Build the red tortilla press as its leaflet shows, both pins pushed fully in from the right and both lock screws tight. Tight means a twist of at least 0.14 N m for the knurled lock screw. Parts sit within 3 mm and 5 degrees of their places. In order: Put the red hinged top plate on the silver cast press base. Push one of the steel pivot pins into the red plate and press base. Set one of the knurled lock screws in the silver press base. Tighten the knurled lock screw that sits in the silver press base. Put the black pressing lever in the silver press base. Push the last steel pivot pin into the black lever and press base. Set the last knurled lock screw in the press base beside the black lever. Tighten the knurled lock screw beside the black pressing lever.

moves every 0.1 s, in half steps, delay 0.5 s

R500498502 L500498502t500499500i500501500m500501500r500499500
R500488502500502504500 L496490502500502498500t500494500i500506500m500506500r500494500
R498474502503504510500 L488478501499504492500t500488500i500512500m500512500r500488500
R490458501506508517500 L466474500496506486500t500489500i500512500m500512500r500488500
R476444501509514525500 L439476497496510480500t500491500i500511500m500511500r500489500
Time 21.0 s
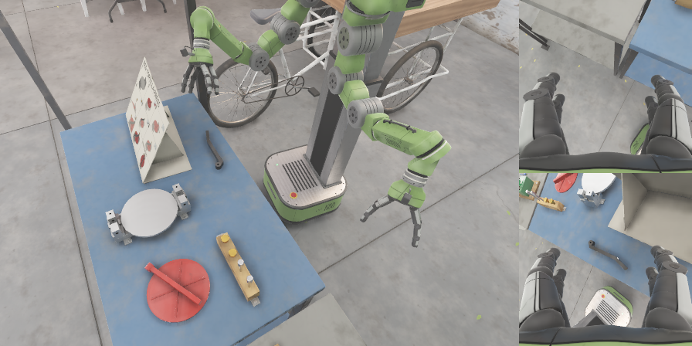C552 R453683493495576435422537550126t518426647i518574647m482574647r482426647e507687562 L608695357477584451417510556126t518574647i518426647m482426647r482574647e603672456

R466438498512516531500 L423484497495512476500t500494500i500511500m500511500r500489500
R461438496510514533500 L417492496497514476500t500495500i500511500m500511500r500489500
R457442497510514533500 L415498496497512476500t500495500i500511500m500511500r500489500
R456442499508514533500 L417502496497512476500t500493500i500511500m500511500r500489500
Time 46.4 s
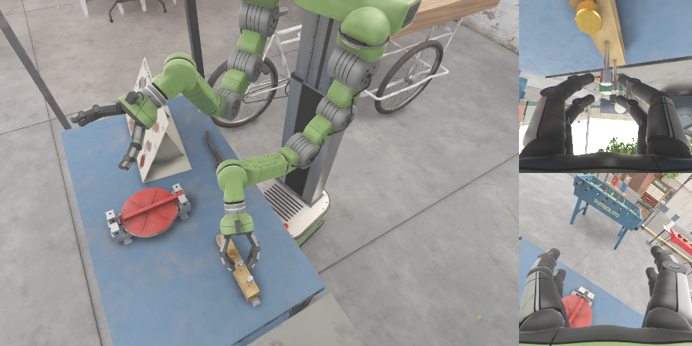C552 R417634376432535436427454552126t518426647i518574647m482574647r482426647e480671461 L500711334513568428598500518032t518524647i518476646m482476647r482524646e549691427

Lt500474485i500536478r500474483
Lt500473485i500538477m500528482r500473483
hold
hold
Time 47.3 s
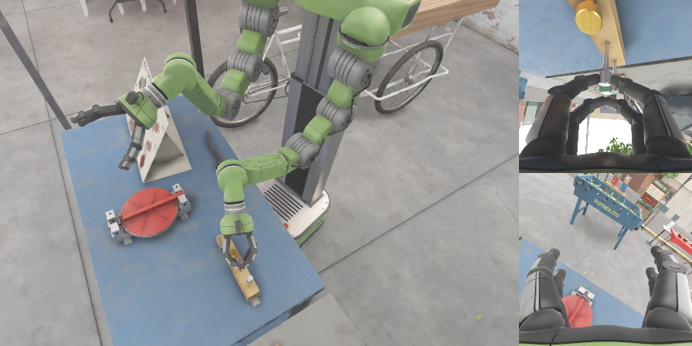C552 R417634376432535436427454552126t518426647i518574647m482574647r482426647e480671461 L500711334513568428598500518011t518513646i518486645m482495642r482505642e549691428

L496440504518502514500
L489456507529502525500
L479478512540504534500
L474500517547504537500
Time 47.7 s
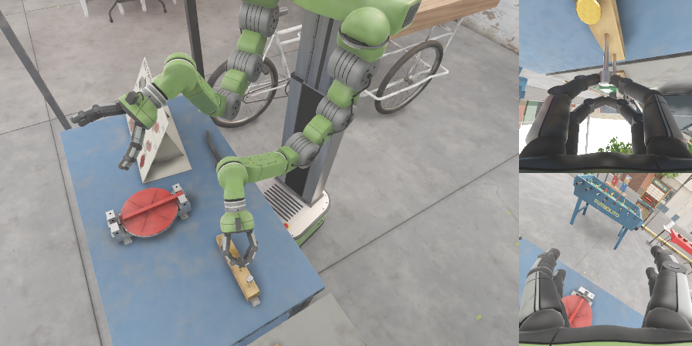C552 R417634376432535436427454552126t518426647i518574647m482574647r482426647e480671461 L500707334513568428598500518011t518513646i518486645m482495642r482505642e548690427

L468514520549504537500
L466526522550504534500
L465534524550502534500
L463542526552502532500
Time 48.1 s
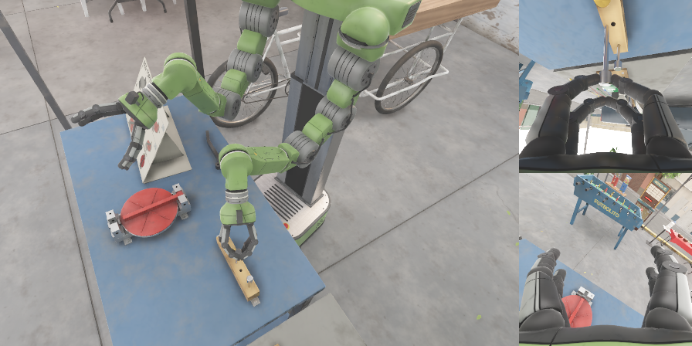C552 R417634376432535436427454552126t518426647i518574647m482574647r482426647e480671461 L499696335506575434598507517011t518513646i518486645m482495642r482505642e546684422

L461546527552502530500e504488461
L457550529554502528500e500492462
L456554533554504528500e495490460
Re498498502 L454558536555504526500e491490457
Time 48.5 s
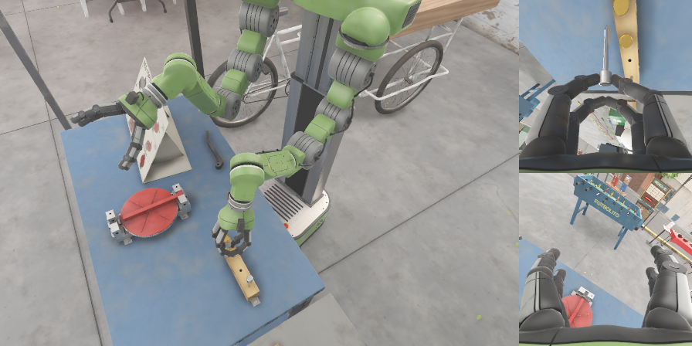C552 R417634376432535436427454552126t518426647i518574647m482574647r482426647e480671462 L491699340479592467594528520011t518513646i518486645m482495642r482505642e547676414

L453562542555504524500e485486455
Re498498502 L449564548553504522500e477482454
L450562554548504519500
L462546551529502511500
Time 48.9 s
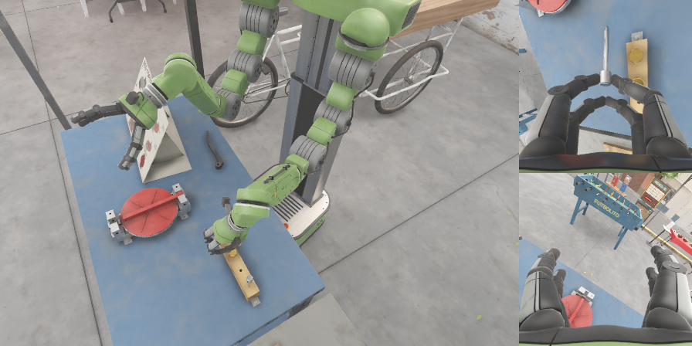C552 R417635376432535436427454552126t518426647i518574647m482574647r482426647e480672461 L481709347459591504587538532011t518513646i518486645m482495642r482505642e548673407

L475528541511500505500
L489514525
L497502510
hold
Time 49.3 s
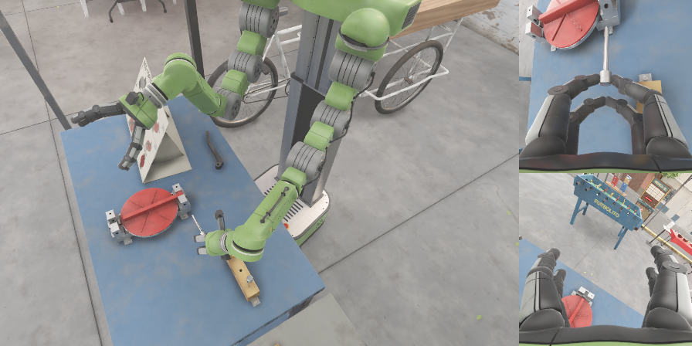C552 R417634376432535436427454552126t518426647i518574647m482574647r482426647e481671462 L470722356445574540582537544011t518513646i518486645m482495642r482505642e545670397

hold
L499500508502500500500
L497502512
L500502514502502502500
